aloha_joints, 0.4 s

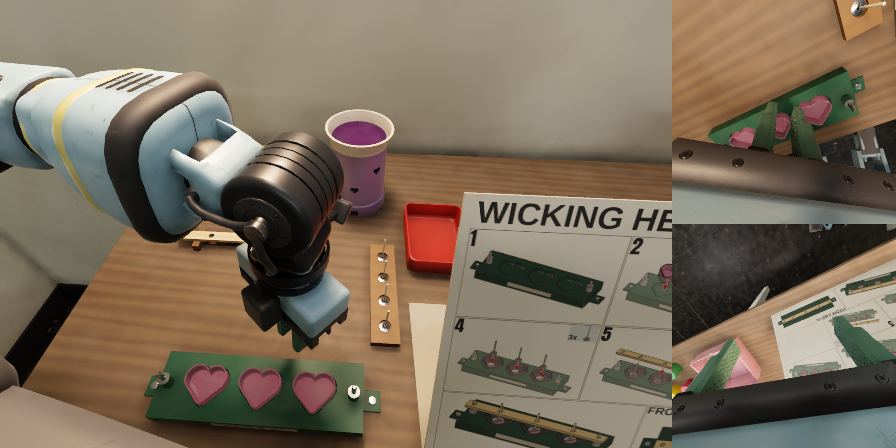R joints 57 119 5 123 130 -100 31, 302 -407 310, 0 0 -100, 0 100 0, 110. L joints 127 34 -95 129 -83 88 65, 355 114 80, -8 4 -100, -49 -87 0, 17. Torso joints 342. Base. Head 16 48. Camera 211 22 450, 64 18 -74, 27 -96 0
[2.218, 0.591, -1.656, 2.249, -1.445, 1.534, 1.138, 0.16, 0.988, 2.076, 0.089, 2.140, 2.271, -1.747, 0.543, 1.00, 0.342, 0.000, 0.000, 0.000, 0.277, 0.837]

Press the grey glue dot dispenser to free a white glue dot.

[2.202, 0.789, -1.664, 2.051, -1.500, 1.545, 0.868, 0.18, 0.982, 2.069, 0.080, 2.150, 2.261, -1.738, 0.548, 1.00, 0.347, 0.000, 0.000, 0.000, 0.276, 0.837]
